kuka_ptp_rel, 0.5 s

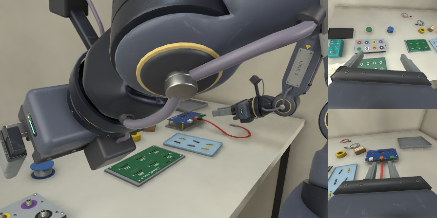R joints 33 16 -19 138 136 59 2, 416 -417 871, 94 -15 -31, -16 -99 0, 33. L joints 9 -17 -7 127 28 28 117, 409 266 999, 72 -28 -63, -34 -94 3, 110. Torso joints 406. Base. Camera 181 470 1131, 43 -86 -27, -89 -46 3

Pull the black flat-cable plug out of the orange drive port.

R: PTP_REL {A1 0.03, A2 2.85, A3 0.25, A4 -1.07, A5 1.24, A6 1.50, A7 -0.75}
R: GRIP(30.0)
